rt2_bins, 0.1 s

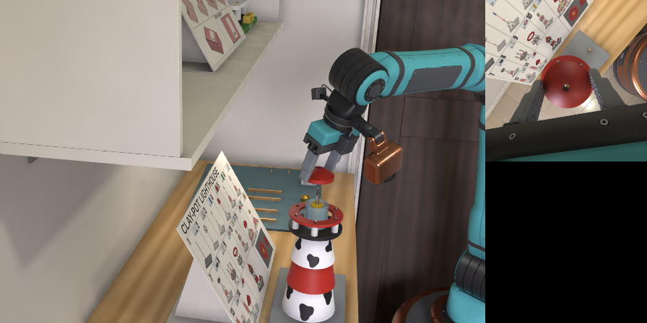R 330 611 1097, 33 -9 -94, -27 -96 0, 63. Camera -151 1630 1557, 51 -78 -37, -83 -56 3

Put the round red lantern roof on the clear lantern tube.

0 128 128 127 128 128 128 131
